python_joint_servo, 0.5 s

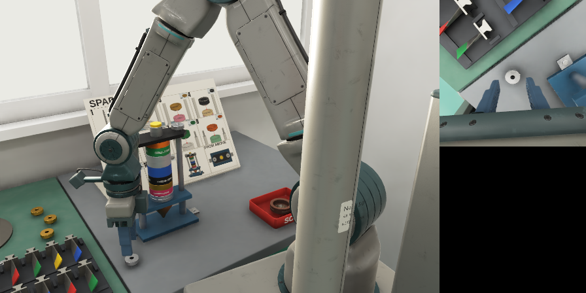R joints -21 27 24 126 -20 31 -6, 357 266 55, 0 1 -100, 92 -40 0, 42. Torso joints 466. Camera -319 378 541, 83 -40 -39, -44 -90 -1
arm.servo_j([-0.369, 0.468, 0.419, 2.198, -0.356, 0.533, -0.103])
arm.gripper.move(0.042)
torso.move(0.466)

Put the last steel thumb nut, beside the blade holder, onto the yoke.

arm.servo_j([-0.407, 0.526, 0.374, 2.203, -0.399, 0.474, -0.066])
